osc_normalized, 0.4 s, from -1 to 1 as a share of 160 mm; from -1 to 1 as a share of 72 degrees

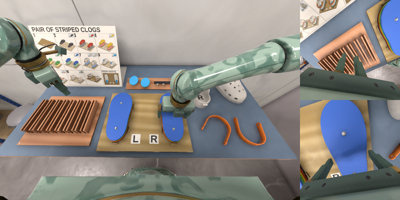R 385 -102 40, 2 1 -100, -2 -100 -1, 110. L 455 360 135, 0 0 -100, -71 -71 0, 24. Base. Head 0 55. Camera 180 0 457, 57 0 -82, 0 -100 0

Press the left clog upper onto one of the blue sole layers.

[-0.005, 0.001, 0.027, 0.000, 0.000, 0.000, -1.00, 0.000, 0.000, 0.000, 0.000, 0.000, 0.000, 0.56, 0.000, 0.000, 0.000, 0.000, 0.000]
